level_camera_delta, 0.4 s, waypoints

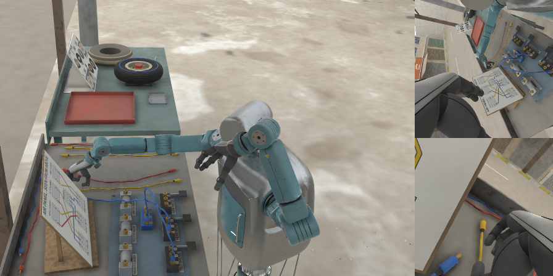R -491 1277 1762, -1 99 -13, -100 0 4, 18, tips 17 24 106, 17 70 108, 7 43 74. L 55 761 1133, -52 81 -28, 39 -6 -92, 96, tips 15 12 123, 21 -106 124, 4 -106 125. Base. Camera 2153, 3 49 87, 100 -7 0

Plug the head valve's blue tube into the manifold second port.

R518515476499448500499t500500500i500500500m500500500 L500500500 B500500500
